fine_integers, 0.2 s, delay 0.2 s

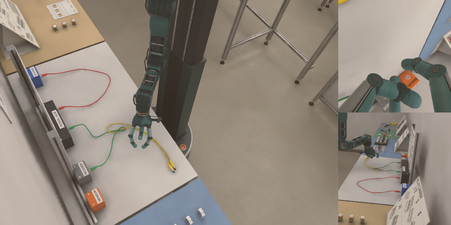R 371 243 929, 53 53 -67, 48 46 75, 32, tips 0 29 107, 19 11 153, -19 11 153. Base. Camera 801 755 2256, -42 -35 -84, -75 65 10
37096,24320,92861,10145,24089,10840,3185,0,2918,10662,1895,1094,15287,-1873,1081,15267,0,0,0

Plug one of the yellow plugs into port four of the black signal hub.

32302,32979,92659,6655,26059,11991,3165,0,2911,10663,1868,1121,15291,-1961,1101,15272,-5,0,0
